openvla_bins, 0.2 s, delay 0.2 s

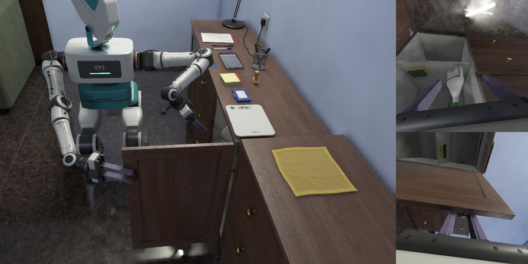R -272 178 1241, 96 21 -16, 7 -78 -62, 33. L 3 -49 1604, 53 48 70, -38 -60 70, 128. Camera 1156, 7 -78 -62

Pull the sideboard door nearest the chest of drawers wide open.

128 128 128 128 128 128 140 128 128 128 128 128 128 255
